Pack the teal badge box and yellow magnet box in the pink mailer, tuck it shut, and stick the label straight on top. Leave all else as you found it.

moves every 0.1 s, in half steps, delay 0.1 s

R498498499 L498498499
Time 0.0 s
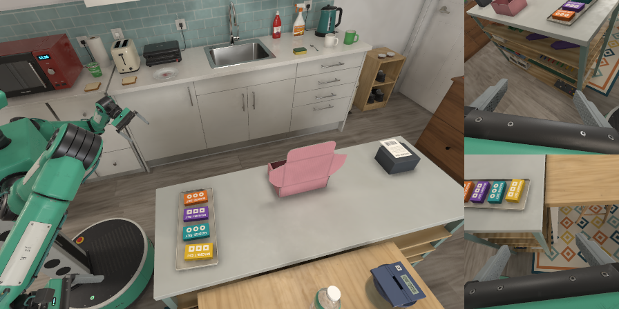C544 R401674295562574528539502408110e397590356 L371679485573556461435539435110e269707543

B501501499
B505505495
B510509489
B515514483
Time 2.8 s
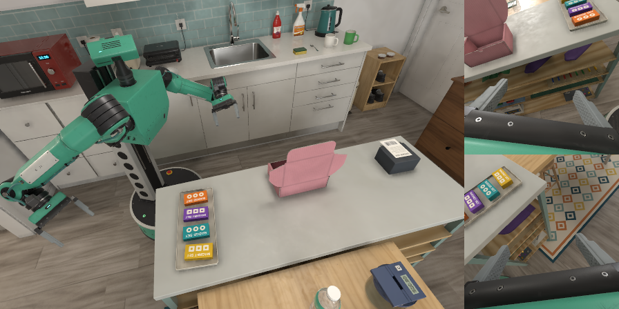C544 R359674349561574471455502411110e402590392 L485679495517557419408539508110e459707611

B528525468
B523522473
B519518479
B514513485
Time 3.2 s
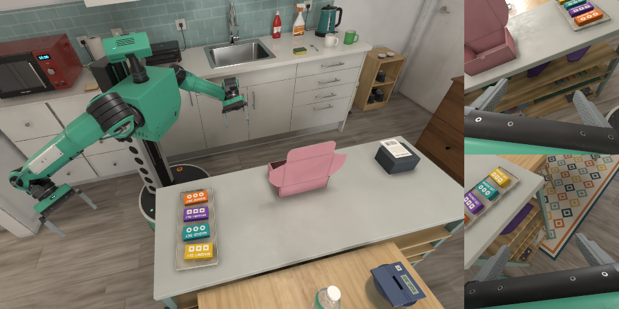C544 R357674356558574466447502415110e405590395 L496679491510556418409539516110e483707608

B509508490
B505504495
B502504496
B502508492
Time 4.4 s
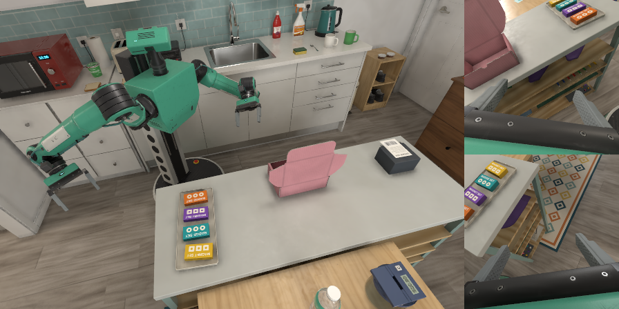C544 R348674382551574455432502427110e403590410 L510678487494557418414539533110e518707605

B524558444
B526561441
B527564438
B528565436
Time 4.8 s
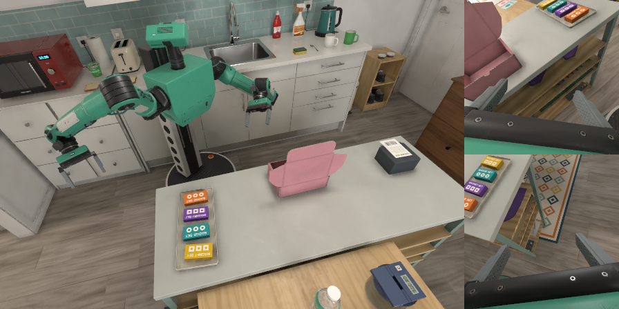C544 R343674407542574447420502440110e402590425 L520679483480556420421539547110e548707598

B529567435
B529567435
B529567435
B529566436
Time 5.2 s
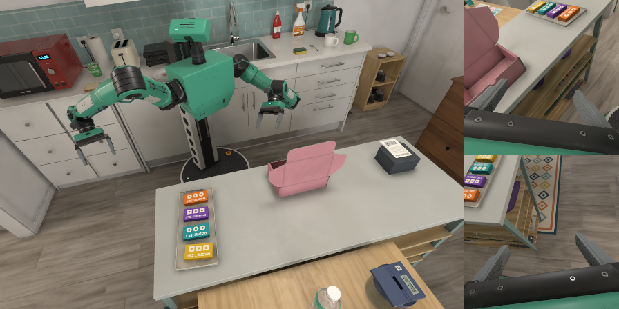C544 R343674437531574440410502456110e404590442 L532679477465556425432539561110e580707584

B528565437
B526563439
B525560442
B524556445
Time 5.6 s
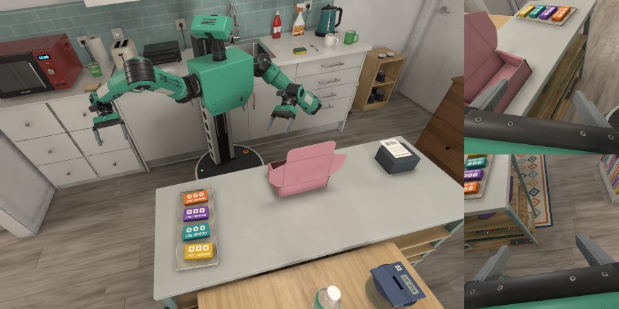C544 R348674464519574435404502474110e409590458 L541679469452556433444539573110e609707565

B522553449
B520548454
B518543459
B515537464
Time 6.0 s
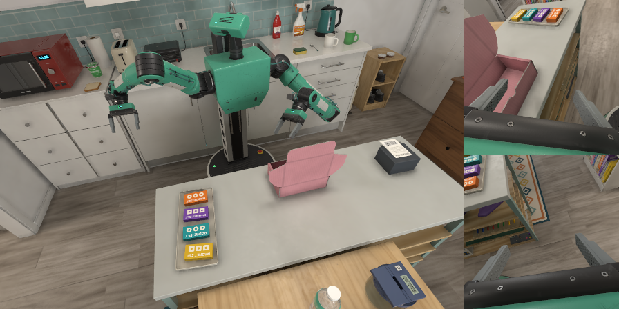C544 R356674485510574433401502488110e415590471 L547679461443556441455539580110e629707545

B512532469
B510525476
B507519482
B504512489
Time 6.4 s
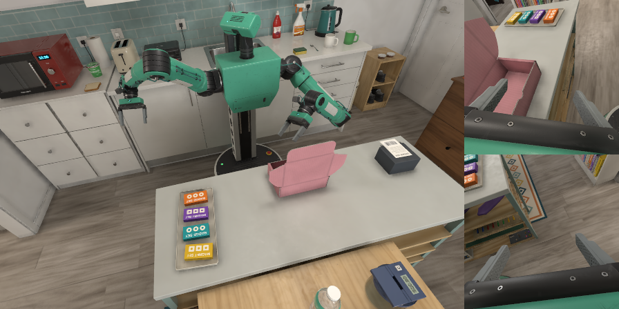C544 R362674496504574432400502497110e420590478 L550679456438556446462539584110e640707532

B502505495
hold
hold
hold
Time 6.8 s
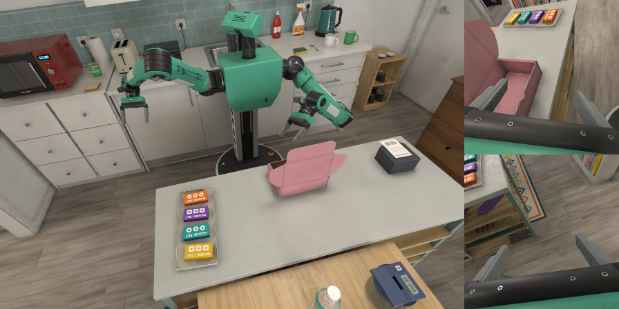C544 R362674498503574432400502498110e421590479 L550679455437556447464539585110e643707528

hold
hold
R501506502e502510499 L501508502e500510500
R501522502e502526499 L501522502e500524500
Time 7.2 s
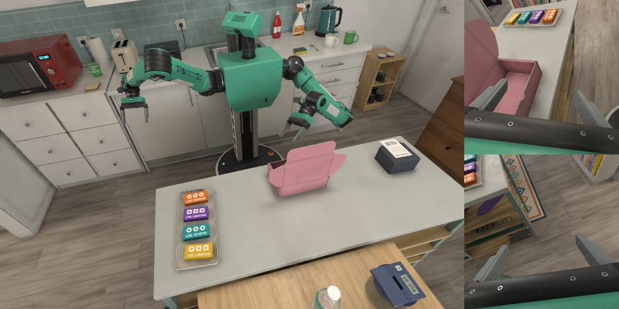C544 R362674498503574432400502498110e421590479 L551679455437556447464539584110e643707528

R501540502e501540498 L501538502e499540502
R501548502e499544498 L501548502e499546504
R501550502e498546499 L499550502e500548506
R501542502e501544498 L499544502e499544502
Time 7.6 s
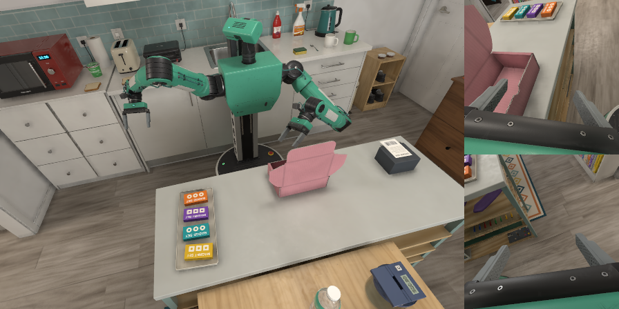C544 R362683498503574432400502498110e421598479 L551688455437557447464539585110e643714529

R499536502e504540499 L501538502e499540498
R499526502e511538499 L501526502e500536492
hold
L501500502
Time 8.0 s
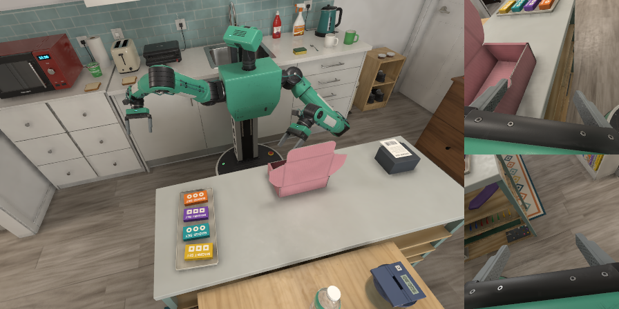C544 R362691498503574432400502498110e421606479 L550695455437556447464539584110e643723529

hold
hold
hold
R504480495513506506500 L539480492506494500460
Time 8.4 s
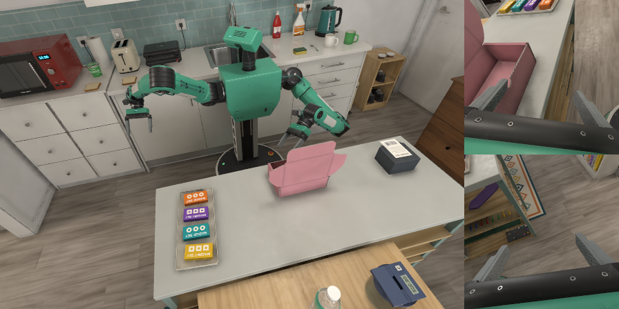C544 R362690498503574432400502498110e421607479 L550695455437556447464539584110e643724529

R506458487530514512500 L577460486513490499460
R511432476542524522500 L597454481516488502460
R511416468546530529500 L594454482516488502461
R510398457548534536500 L592452484516488500500
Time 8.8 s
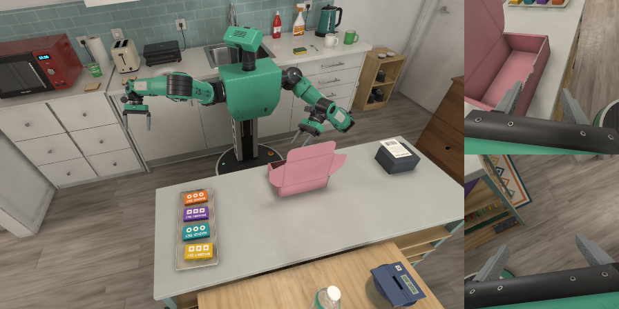C544 R363680494486587452401490510110e440611470 L566688452440561448457531585054e648717529

R509386446548536542500 L589452485515488500500
R512380435544534545500 L590452483515488500500e521460498
R515380431539532546500 L590452483515486500500
R513378431542532545500 L588452483516486500500
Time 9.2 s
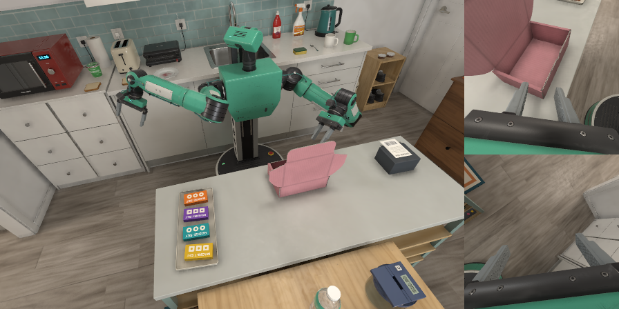C544 R365656482452587491414455525110e473633459 L585678448445567450450521584044e654707530

R510376434544534543500 L587452485516488500500
R509376438546536544500 L587452485515488500500
R512376443548542544500e448574477 L590452483515488498500
R514382448547546546500e429566478 L590454483515486498500
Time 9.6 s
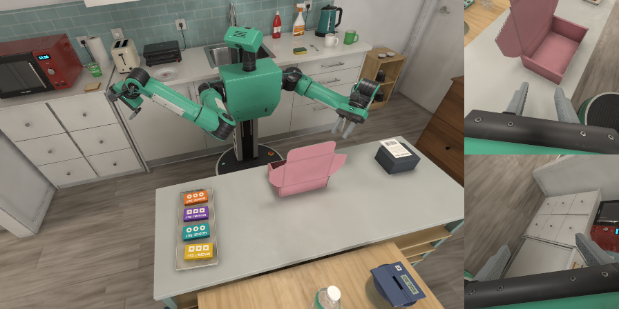C544 R369629467430563533441423522110e478653455 L605668444449572453442511581044e658697529

R515392452547546548500e417556483 L585452484515486500500e510442492
R516400457544546550500e410546488 L587452485516488500500e515428498
R520406458544546550500e403536492 L583456486515488500500e519422507
R519414462544546550500 L552470492509492498500e511446505
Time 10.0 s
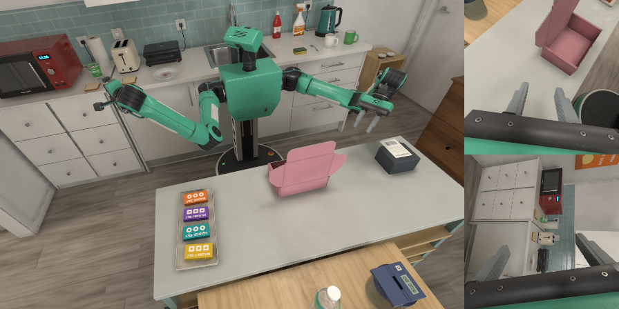C544 R373607456433520571478403506110e462665451 L624658440453578458435501576044e661684528

R518426465544546552500 L517488498
R517436469544548552500
R518448474544548550500
R521462477545550548500
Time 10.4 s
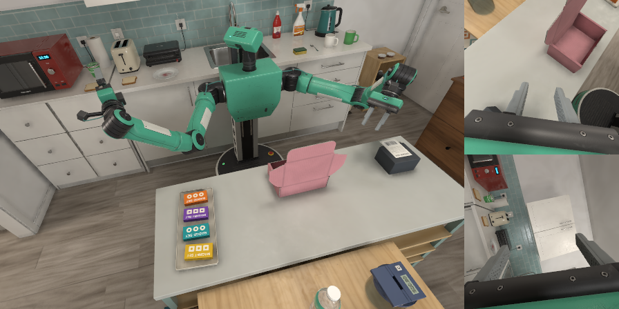C544 R378592447461472588512404475110e442671452 L629656439454579459433500574044e663677529

R527476476545550548500
R537490471545550548500
R549500466544550550500
R559508460542548551500
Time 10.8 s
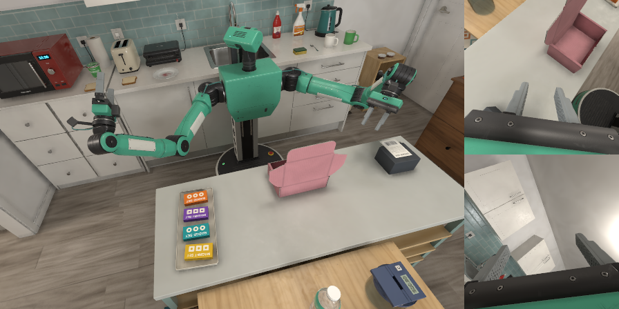C544 R386588439507437578528427438110e422679457 L628655439454579459433500574044e663677529

R567514454541548553500
R575522448541546555500
R578528443541546555500
R582532437541548555500
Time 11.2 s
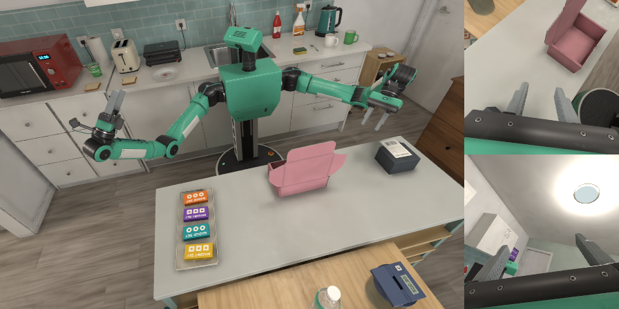C544 R402592427554430546526462411110e405688467 L628655439454579459433500574044e663677529

R583536434541548555500
R580536429539552554500
R575536425536554551500
R574540421536554551500
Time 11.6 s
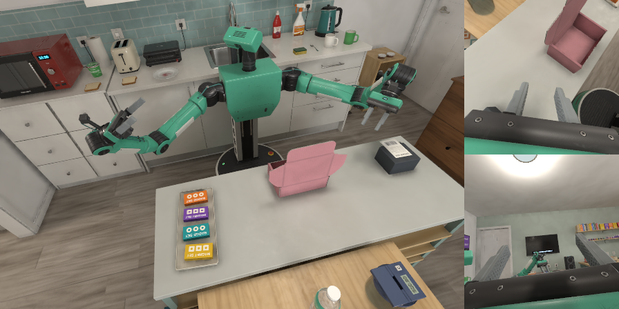C544 R419601411587450501500497400110e391689477 L628656439454579459433500574044e663677529

R575550415538554552500
R577566416538552552500
R576584419538550550500
R570600426539544548500
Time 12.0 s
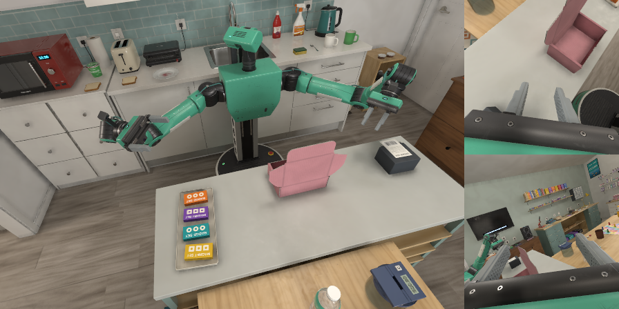C544 R436614391590489459461519410110e383682484 L628656439455579459433500574044e663677529

R564612435537540546500
R555622445536538541500
R544628452535538539500
R532634459535538539500
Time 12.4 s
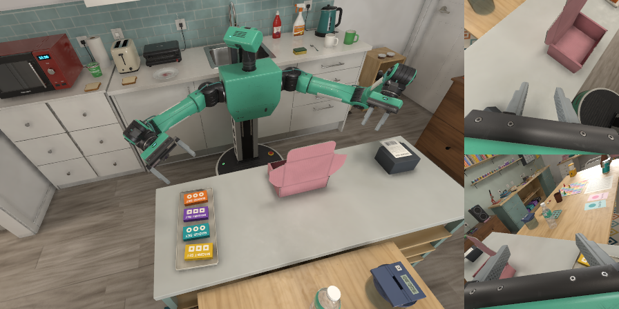C544 R450641377572530438431526432110e382676483 L628656439455579459433500574044e663677529

R524636467533540538500
R511632476527540537500
R502626484524538534500
R492608490519536530500
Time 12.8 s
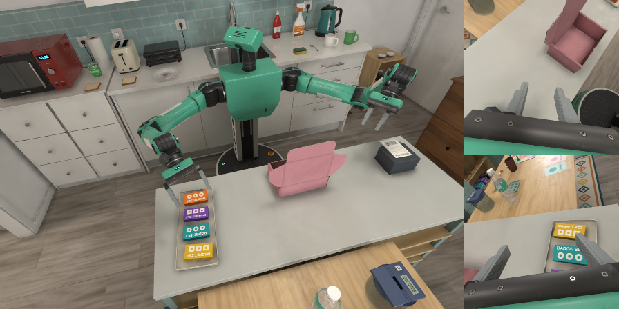C544 R454670370541561432410517460110e386674479 L628656439454579459433500574044e663677529

R487592494513534527500
R484570498509528521500
R485552500504520516500
R491528502502512509500
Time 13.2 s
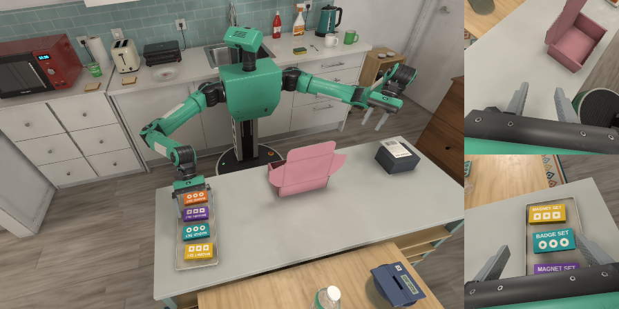C544 R452689368514572432401503483110e390676475 L628656439454579459433500574044e663677529

R498508501501504504500
hold
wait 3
R499498504
R499496504 L499496504
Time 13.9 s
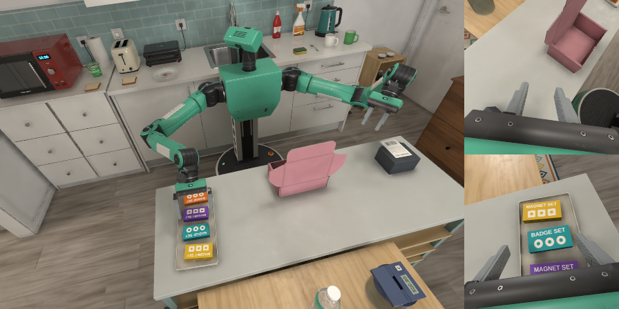C544 R451691368509573432401500486110e391677475 L628656439454579459433500574044e663677529

hold
hold
hold
R494532478506500500500
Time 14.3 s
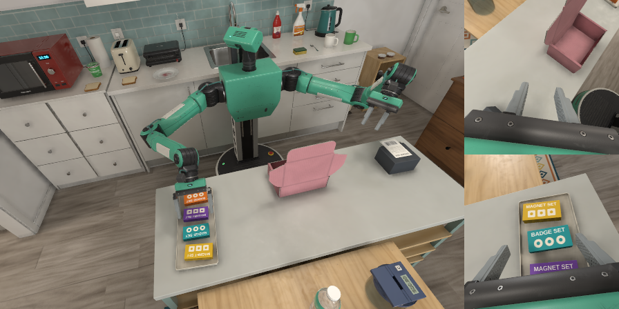C544 R451691368509573432401500486110e391677475 L628655439454579459433500574044e663677529

R489566456512500501500
R491582456510500503500
R497570472504500501500
R499542489
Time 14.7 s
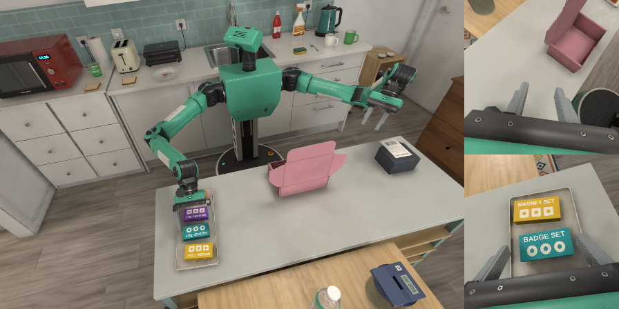C544 R450702361509577437401500486110e395680472 L628655439455579459433500574044e663677529

R498514499
hold
R499500502
R499500502500500500479
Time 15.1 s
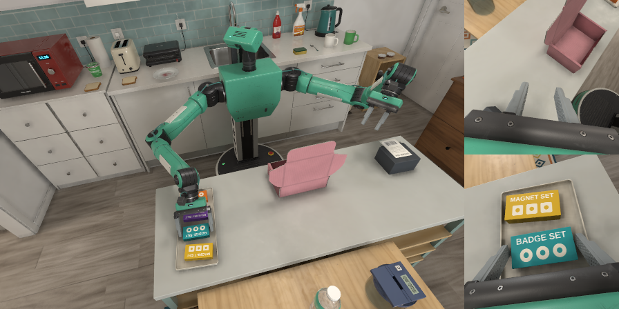C544 R449708359509577437401500486110e396682471 L628655439454579459433500574044e663677529

R501498502
hold
hold
hold
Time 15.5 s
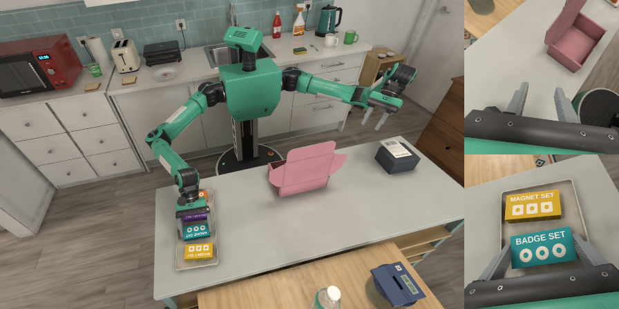C544 R449708359509577437401500486098e396682471 L628655439454579459433500574044e663677529

hold
R505456512e501480496
R514420525e502466492
R537424546500498500500e499472498
R561456565
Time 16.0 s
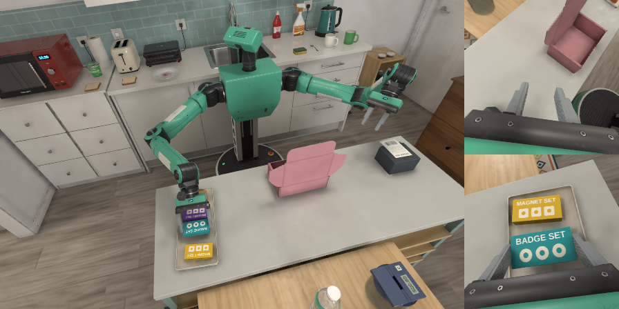C544 R451700361509577437401500486098e396678471 L628655439454579459433500574044e663677529

R573474572502498501500
R577478575502498501500
R579480576500496500500
R577480575
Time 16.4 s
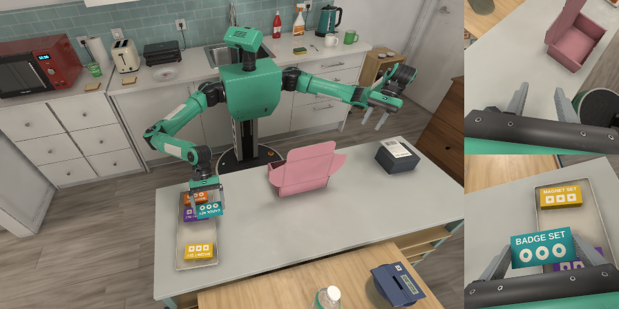C544 R465693376510578438401500485098e396676471 L628655439454579459433500574044e663677529

R575480575500498500500
R576482577
R576482577502496501500
R577480575
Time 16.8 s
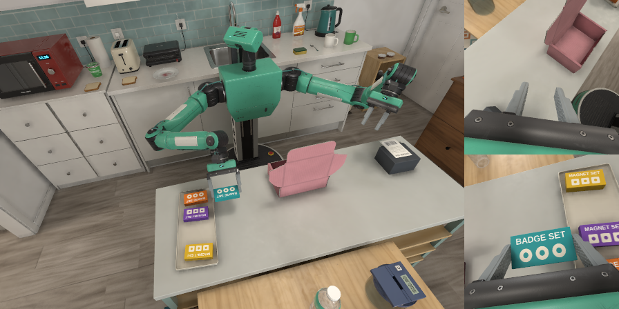C544 R482689391510577437401500484098e400676468 L628655439454579459433500574044e663677529

R580480570e550488470
R584484563500498500500e554486469
R589488554
R595488545500498500500
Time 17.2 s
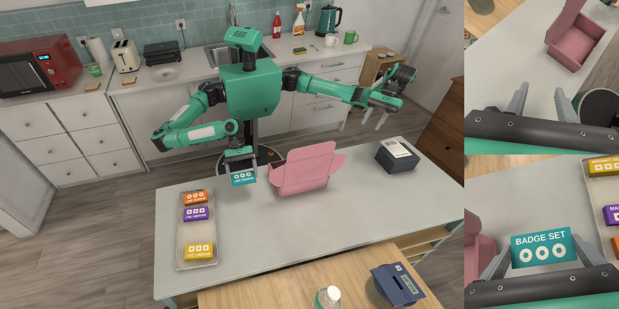C544 R500686406512577438402500482098e409673462 L628655439454579459433500574044e663677529

R601492534
R604494522500498500500
R604496514
R605496512500498500500
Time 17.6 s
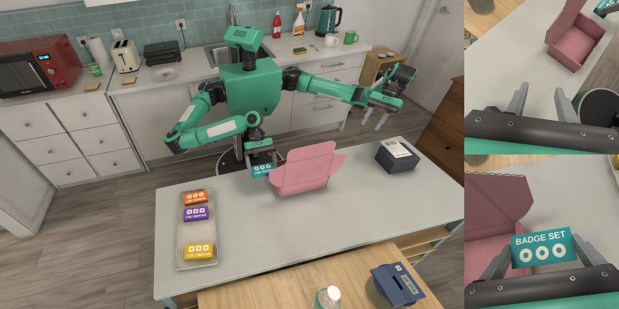C544 R521684412512578438402500481098e428671455 L629655439454579459433500574044e663677529

R605498512499498498500
R596498512499496498500
R560498508
hold
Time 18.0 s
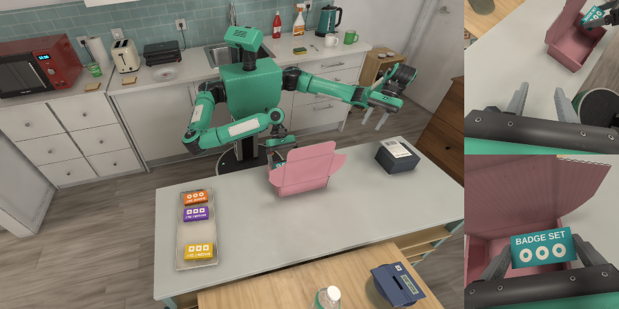C544 R544684414513578438402500479098e449670451 L629655439454579459433500574044e663677529

hold
hold
hold
hold
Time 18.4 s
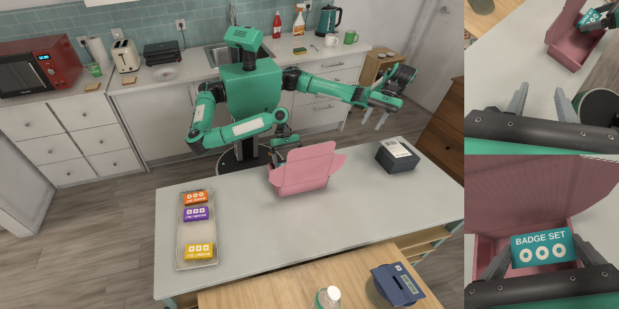C544 R546684414514577438402501479098e451670451 L628655439454579459433500574044e663676529

R537516494
R570540486
R566564487
R536574491
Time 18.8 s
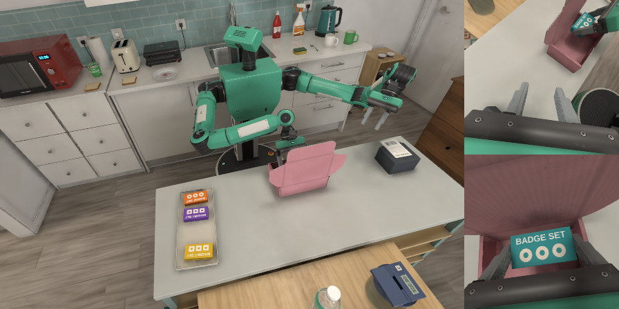C544 R554688413514578439402500479098e458671451 L629655440454579459433500574044e663677529

R512582495
R501578496
R498552499
R498522501500500500512
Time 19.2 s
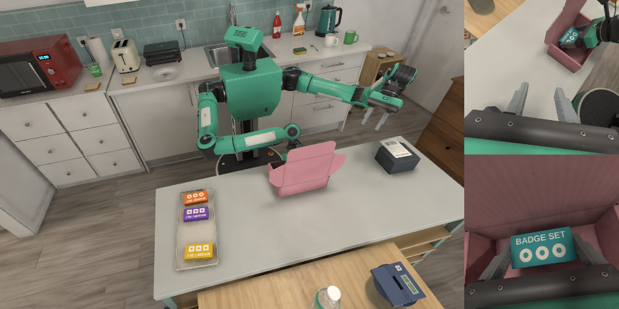C544 R559705411514578438402500479098e461680452 L628655439454579459433500574044e663676529

R498504501
hold
hold
hold
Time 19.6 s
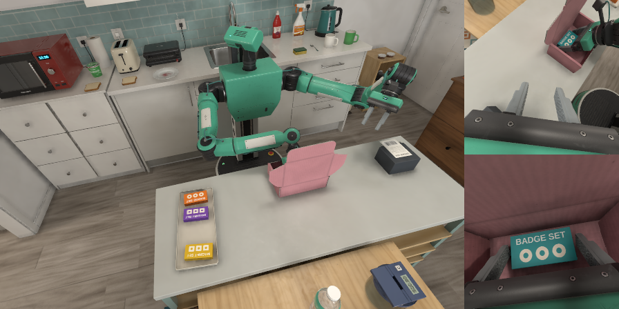C544 R559709410514578438402500479110e461681452 L629655439454579459433500574044e663677529

hold
R498452506
R496408507
R487386509
R471400507
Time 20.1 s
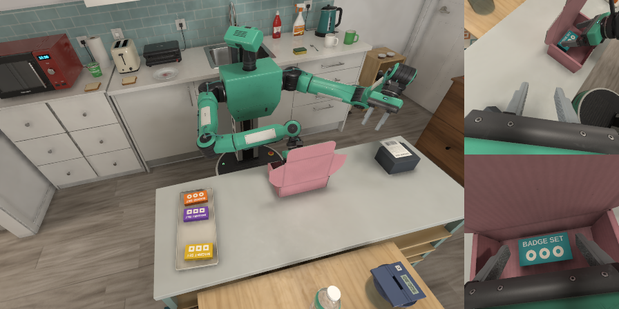C544 R559696411514578438402500479110e462676452 L629655439454579459433500574044e663676529

R438434499498502499500
R405470497498504499500
R388490494498504499500
R388496494498504499500
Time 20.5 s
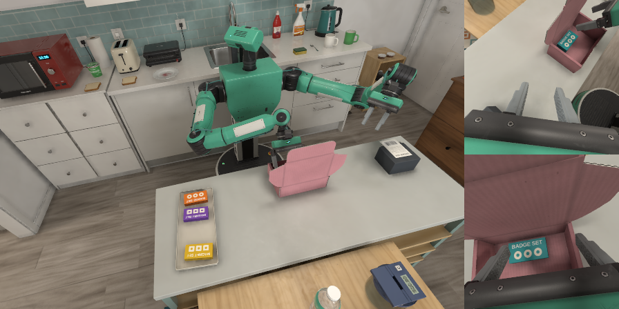C544 R544685412513577437402500480110e452670451 L629655439454579459433500574044e663677529

R387500496498506499500
R388500494e399504520
R387500489499504502500
R389498482500506500500
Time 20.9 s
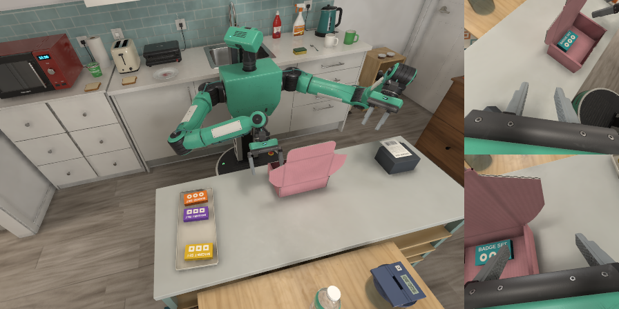C544 R520684410511576436401500483110e430672454 L629656440454579459433500574044e663677529

R394500469498506499500
R401504454498506499500
R409506438
R419506426498504499500
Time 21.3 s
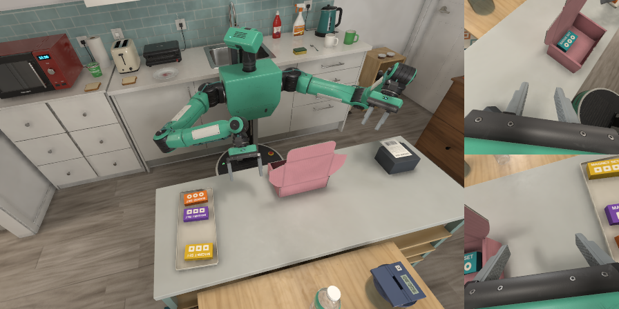C544 R498685403509575434401500487110e411673461 L628655439454579459433500574044e663677529

R427506418498504501500
R430506414498504501500e480496511
R433506413498504499500
R433504413496504499500
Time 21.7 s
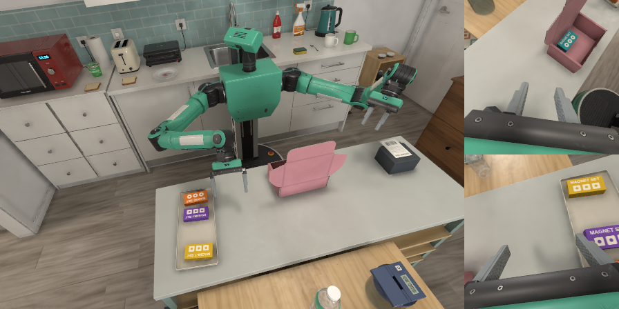C544 R482687385507575434401500490110e403674466 L629655439454579459433500574044e663677529

R433506413496504499500
R433506413496506499500
R433506413
R435506414498504501500
